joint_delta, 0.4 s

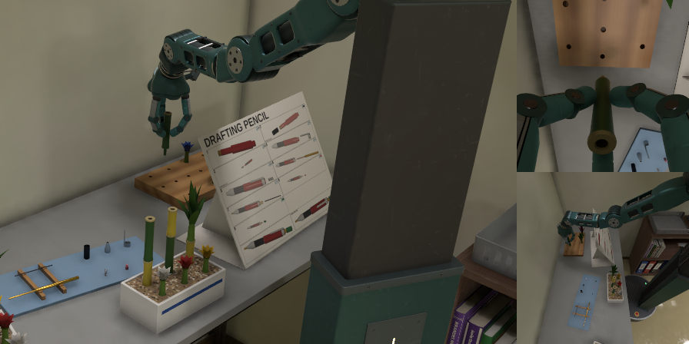R joints -13 46 39 -12 -46 -161, 666 113 180, 0 0 -100, -100 2 0, 14, tips 0 -16 152, 14 8 151, -12 7 151. Torso joints 825. Base. Camera -1099 755 988, 80 -41 -43, -41 -91 10

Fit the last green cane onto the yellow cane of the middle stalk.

R500502487498510504486t500504498i495497498m506497497 T508 B500500500
